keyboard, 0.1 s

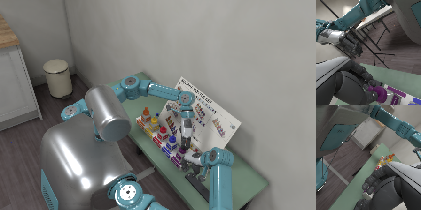R 189 940 653, 0 100 0, -61 -1 79, 21, tips 15 29 124, 24 65 125, 7 65 126. L 179 962 817, 1 100 -8, -11 8 99, 8, tips 15 -35 124, 24 -59 125, 6 -58 125. Base. Camera 1092, 4 66 75, 100 -6 0

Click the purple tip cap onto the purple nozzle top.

L> a1 r6 w1 z15 thumb 0 3 0 index 0 -3 0 middle 0 -4 0
